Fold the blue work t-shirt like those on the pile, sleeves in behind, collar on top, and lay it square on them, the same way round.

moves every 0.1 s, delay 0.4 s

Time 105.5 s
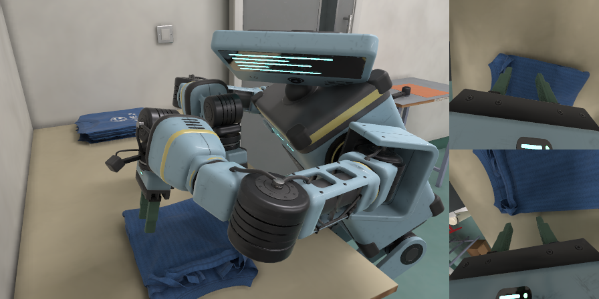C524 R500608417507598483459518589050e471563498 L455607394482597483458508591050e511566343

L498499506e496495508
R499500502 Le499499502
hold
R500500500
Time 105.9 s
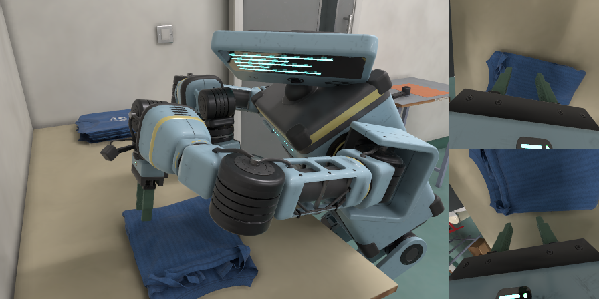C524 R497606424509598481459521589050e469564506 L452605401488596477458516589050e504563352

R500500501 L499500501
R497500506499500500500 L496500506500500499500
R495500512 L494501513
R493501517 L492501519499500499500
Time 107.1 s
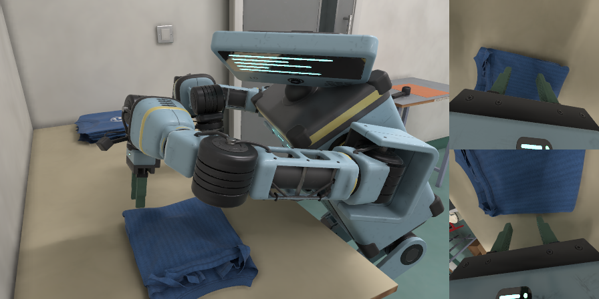C524 R491608439509597479459523588053e467568522 L445607416491596473459521589053e496562368

R492514521499500500500 L490513522499500499500e494505529
R492515518 L491514519499500499500
R493515516499500499500 L492514517
R494516514 L493517515499500500500
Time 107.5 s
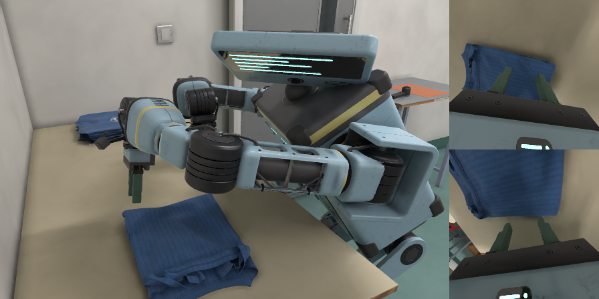C524 R487612448510597478459524588053e468572535 L440611426493596471460523588053e492564382

R495518512 L494518513
R495518510 L495518511
R496517508 L496517508
R498514506 L497514506
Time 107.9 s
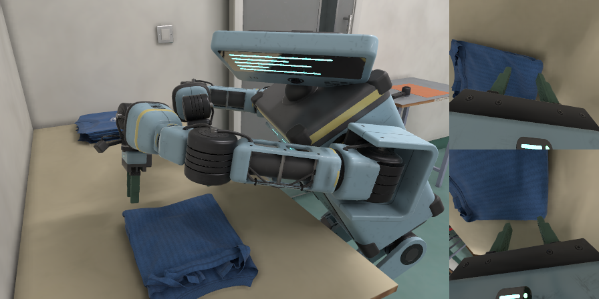C524 R483620457511596476460526588053e470577545 L436618436495595470460526588053e490567394

R499511504 L498512505
R499507503
L500502501
hold
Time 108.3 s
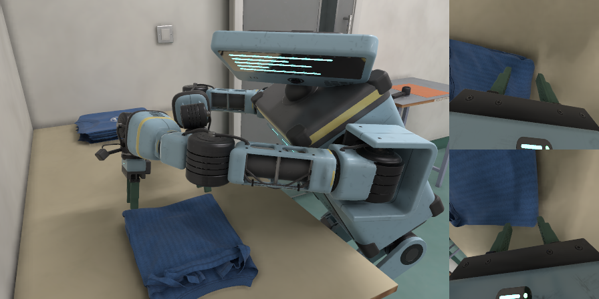C524 R481627462511596476460526588053e471582551 L434626440495595469460526588053e490572401

hold
R500502499 L500502499
R500505499 L501505498
R500508499 L502508498
R500509499 L502509498
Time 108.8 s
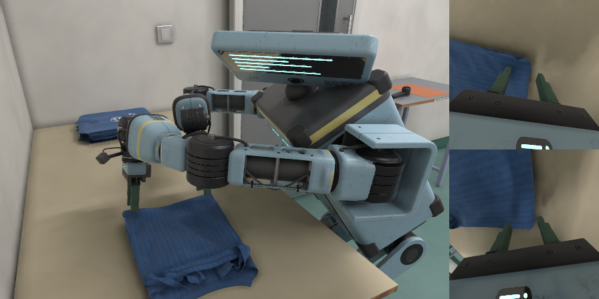C524 R481630463511597476460526588053e472583552 L433629441495595469460526588053e489574403

R500510499 L501510497
R500511500 L502511497
R500511500 L502511498
R500510500 L502510498
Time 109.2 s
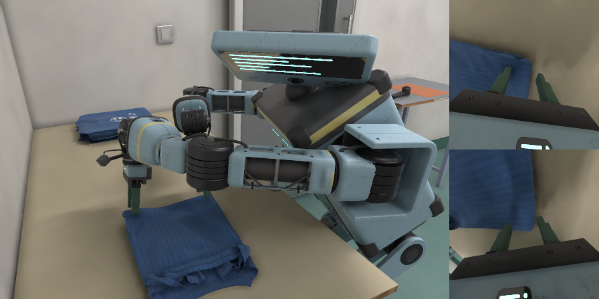C524 R481632462511597477460526588053e472585552 L434631441495595469460526588053e489575402

R500508499 L501508498
R500506499 L501506498
hold
R500501500
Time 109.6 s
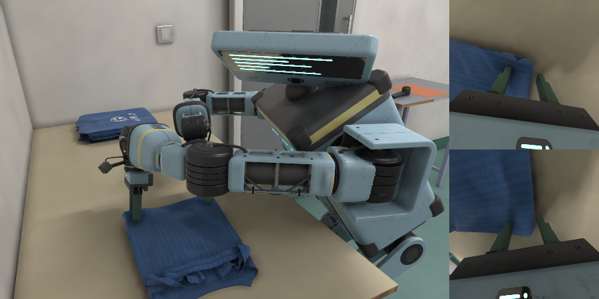C524 R481636462511597477460526588053e472587552 L435635440495595469460526588053e489578400

L500502500
hold
hold
hold
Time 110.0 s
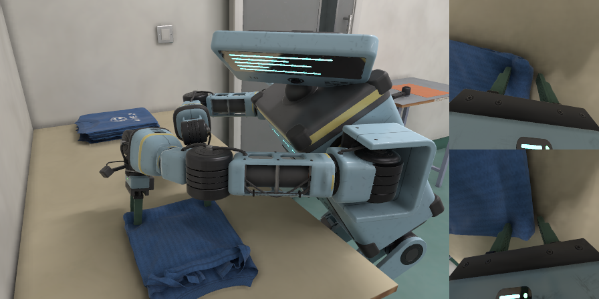C524 R481639462511597477460526588053e472589552 L435637439495595469460526588053e489579399

R499501500500500500496 L500501499500500500496
hold
R500500499 L500501499
R501500499500500500496 L500501499500500499496
L501501499
L501500499500500500500
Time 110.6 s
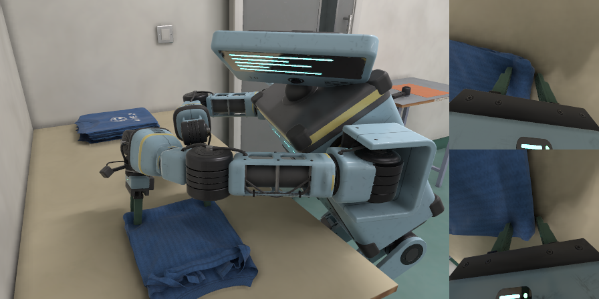C524 R481639462511597476460526588049e472589552 L435638439494595470459526588049e489579399

hold
hold
R500500500500500500494 L500500500500500500497
R500500499 L500500500500500500495
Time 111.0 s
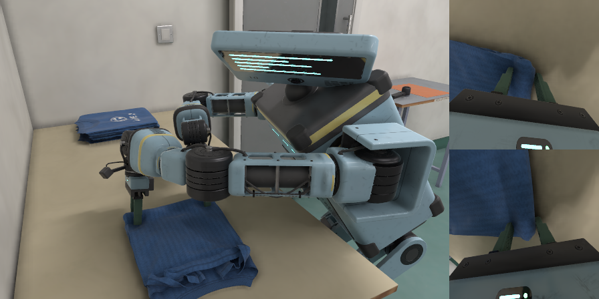C524 R481639462511597476460526588045e472589551 L435638439495595470460526588045e489579399

hold
hold
R500500500500500500497 L500501500500500500496
L500501499
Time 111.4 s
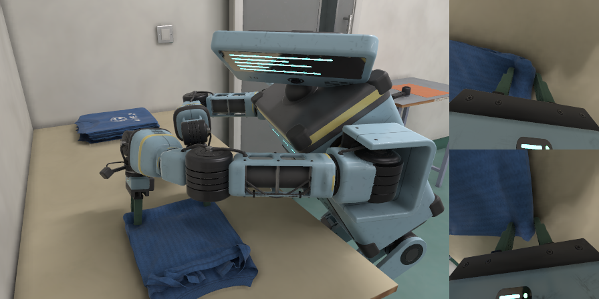C524 R481639461511597476460526588039e472589551 L435638438495595470460526588040e489579398

R500501499500500500495 L500500499500500500496
L500500499
R501500499
hold
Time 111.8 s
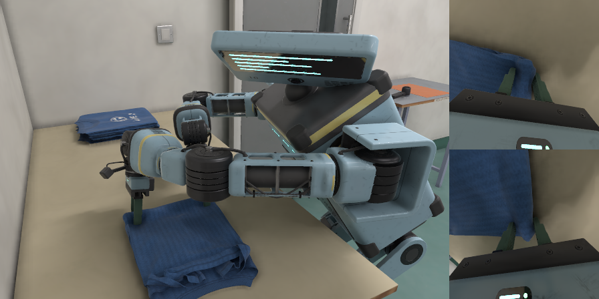C524 R481639461511597476460526588036e472589551 L435638438495595470460526588036e489579398

hold
R500501500500500500496 L500501499500500500496
hold
R500501499
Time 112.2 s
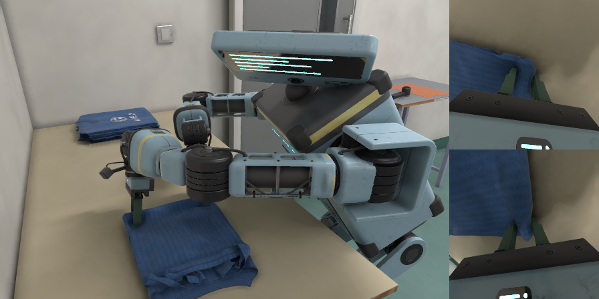C524 R482639461511597476460526588031e472589551 L435638438495595470460526588032e489579398

R500500499500500500496 L500500500500500500495
L501500499
R501500499500500500495 L501501499500500500496e500496499
L500501499
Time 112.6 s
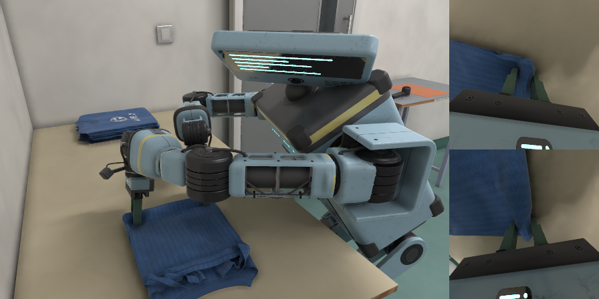C524 R482639461511597476460526588028e472589551 L435638438495595470459526588029e489579397

R500501499
hold
R500501500500500500496 L500501499500500500495
hold
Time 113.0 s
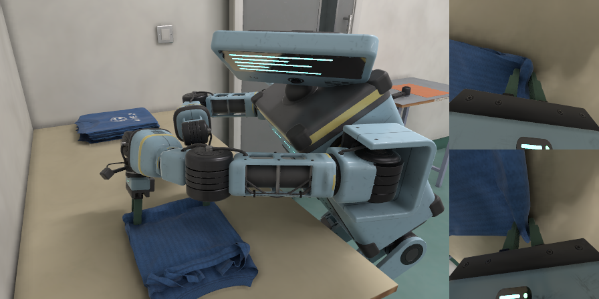C524 R482639460511597476460526588019e472589550 L436638437495595469459526588021e489578397

R500501499 L500501499
hold
R500501499500500500492 L500501498500500500492
R501501499500500500492 L501501498500500500492
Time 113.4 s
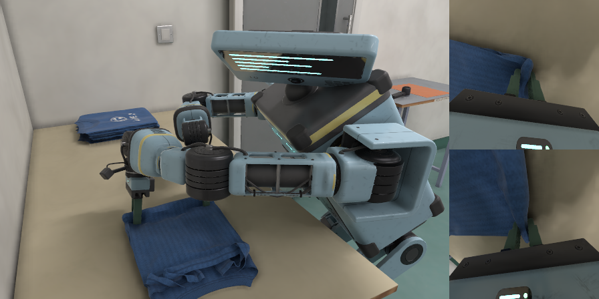C524 R482639460511597476460526588016e472589550 L436638437495595469459526588017e489578397

R501501498500500500495 L501502498500500500494
R501501499500500500495 L500502498500500500494
R500501499500500500495e499495499 L500502498500500500495
R500501500500500500495e500497499 L500503499500500500495
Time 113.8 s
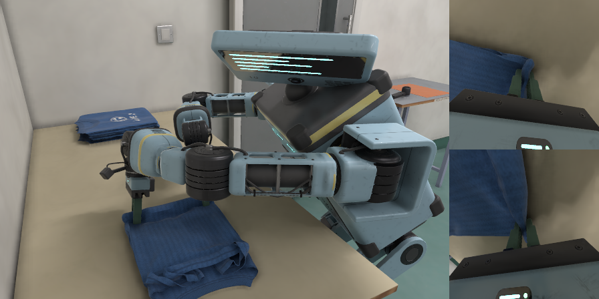C524 R482639460511596476460526588010e472589550 L436637437495595469459526588012e489578397

Re500499499 L500503499500500500495
L500503499500500500495
hold
hold
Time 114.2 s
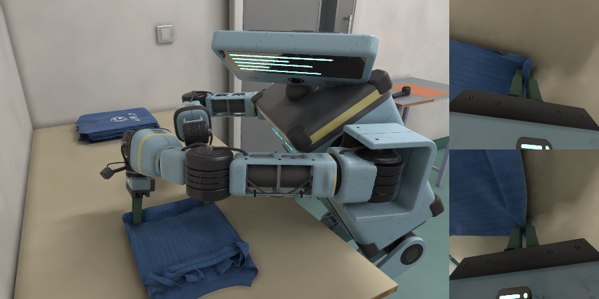C524 R482639460511596476460526588008e472588550 L436637437495595470459526588010e489578396

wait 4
R500497499501500501500 L500500498
R500493499 L500496498501500500500
R501491498 L500492498
R501489498501500500500 L500489498501500500500
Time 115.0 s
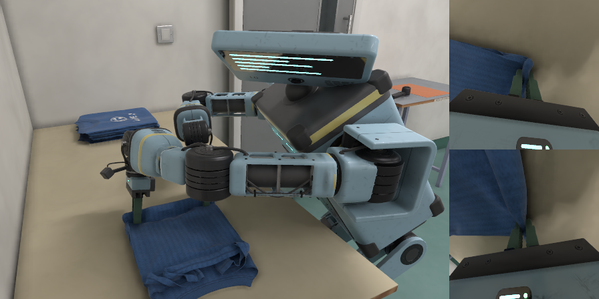C524 R482639460511596476460526588008e472588550 L436637437494595470459526588009e489578396

R501486498502500501500 L501486498501500501500
R501484498502500501500 L501484497502500501500
R502483497502499501500 L502483496
R502482496 L502482497502500501500
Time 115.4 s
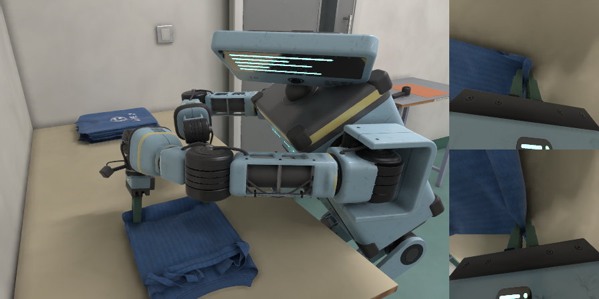C524 R482637459510597477460525588008e471586549 L436635436495595470459525588009e489577395

R502481496502500501500 L502481497502500501500
R502481495503500501500 L502480495503500501500
R503480494504500501500 L503480494503500501500
R503480494504500502500 L503480493503500501500e504487486
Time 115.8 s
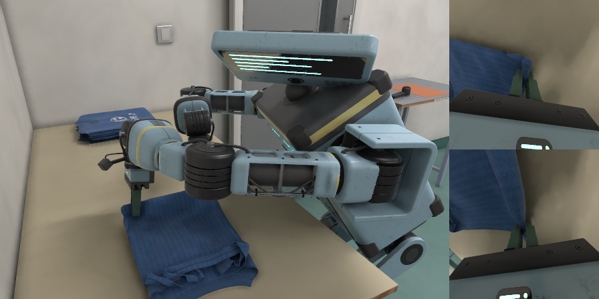C524 R483631458509597479459523588008e470582546 L437630435494596472459523588009e490573391

R503480493503500502500 L503480494503500501500
R504480493503500501500 L503480493504500502500
R504481493504500501500 L503481493504500502500
R504481492504500502500 L503481492503500501500
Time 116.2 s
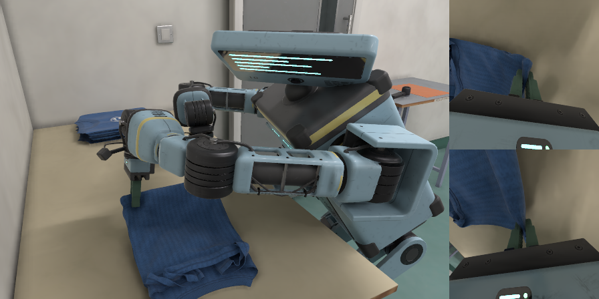C524 R484621456508598483459518589008e468577541 L438620433492597476459518589009e491569386

R503482492503500502500 L504482492503500501500
R504483492503500502500 L504483492503500501500
R504485492503500501500 L503485492503500501500
R504486492503500501500 L503486492503500501500
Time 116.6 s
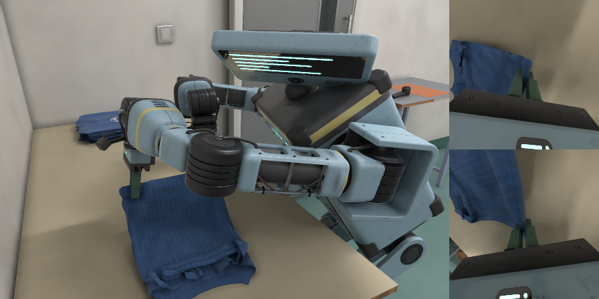C524 R485614453506599487459514590008e468570534 L439612430489598481458513590009e492565380

R503487493503500501500 L503487493502500501500
R503489494502500501500 L503489493502500501500
R502491495502500501500 L502491494502500501500
R502492496 L501492496
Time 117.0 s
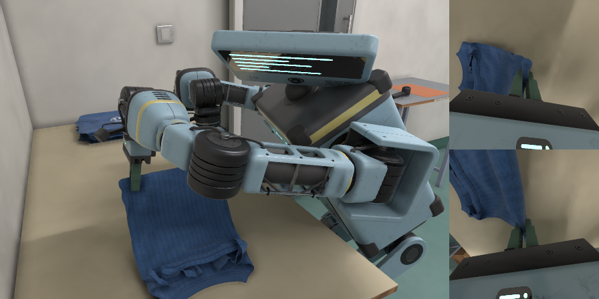C524 R487606450503600492458508591008e468564527 L441605427488598485458508591009e494562375

R501496497 L501496498
Le502497498
Re501496501 L500500500
hold
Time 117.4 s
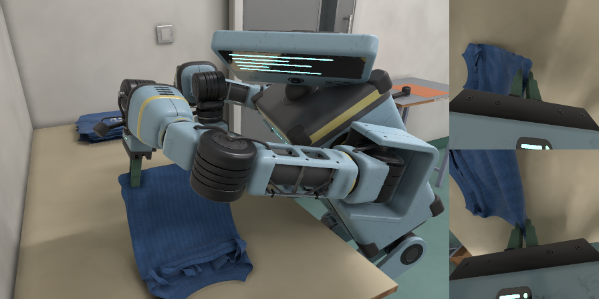C524 R489600446502600496458504591008e469560522 L442599424486598489458504591009e496560370

L500499500501500501500
hold
L500500500500500500500
hold
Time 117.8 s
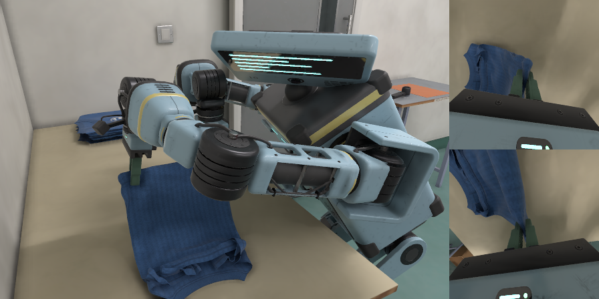C524 R489599446502600497458504591008e469558521 L442598423486598489458504591009e497559370

hold
L500500500
hold
hold
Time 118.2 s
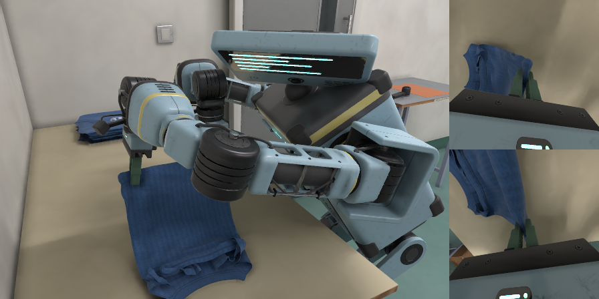C524 R489599446502600497458504591008e469558521 L442598423486598490458503591009e497559369

R500498500 L500498500
R500493500e500497499 L500493500e499503501
R500488500500500501500e501493499 L500487501500500501500e498503502
R500483500e501489499 L500483501e498499503
R501479501e502485499 L500479500e499493504
R501474500e503480499 L500474500e500488505
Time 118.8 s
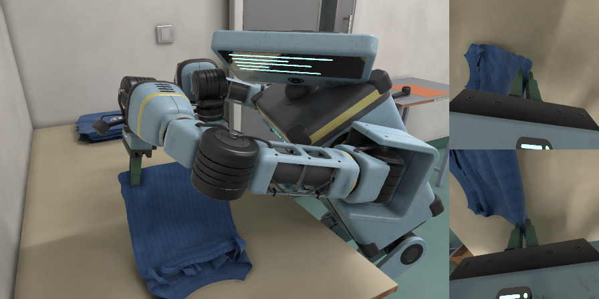C524 R489599446502600497458504591008e469558521 L442597423486598489458504591009e497559369

R500475500e503480499 L500475500e501487504
R500477500e503480500 L500477500e501485504
R500479500e503480500 L499478500500500501500e502484503
R500479500e503479500 L499478500e502483503
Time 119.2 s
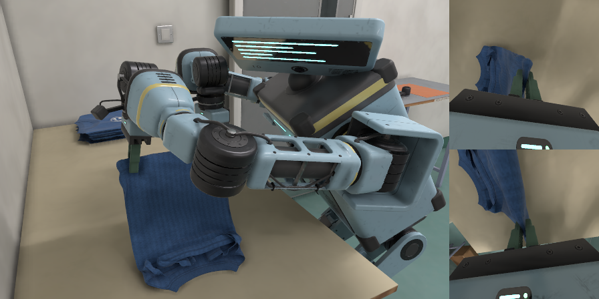C524 R489590446501600496458504591008e470553521 L443588423485598489458503591009e496558371

R500476500500500501500e504477500 L500476500e502481504
R500476500e504477500 L501476500e502481504
R501477500e504477501 L501477500e503481504
R501478500e505477501 L500477500e504480503
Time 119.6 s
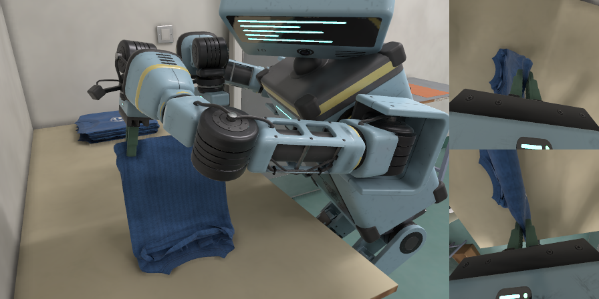C524 R489581446501600496458504591008e471544521 L443579423485598489458503591009e496552373

R500478500e505477501 L500477500500500501500e504480504
R500479500e506478501 L500478501e504480504
R500481500e506479501 L500480501e504481505
R500480501e506479502 L500481500e505482505
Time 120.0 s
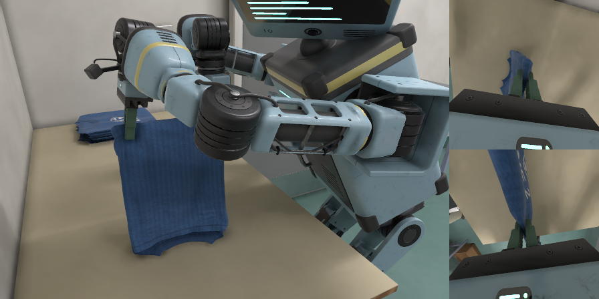C524 R489569446500600496458503591008e473534521 L443567423485598489458503591009e498543374

R500478500500500501500e508477502 L500478500e506480505
R501481500e508478501 L500481500e507481506
R501481500e509478502 L500481500e508481508
R500482500e511478502 L500482500e509481509
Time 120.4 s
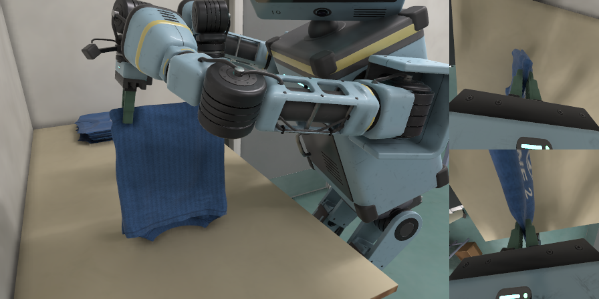C524 R489561446500600496458503591008e475524521 L443559423484598489458503591009e499535376

R499487500500500499500e512481503 L499488500e510483510
R499494500e509489502 L499496500500500499500e508491509
R498500500501500499500 L499503500e503501506
L499506499500500499500
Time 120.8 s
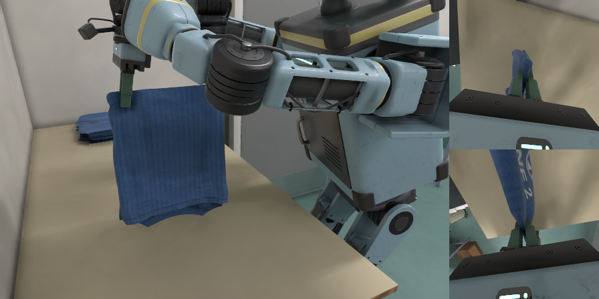C524 R489552446499600496458503591008e479514522 L443550423484598489458503591009e502526379

hold
hold
hold
hold
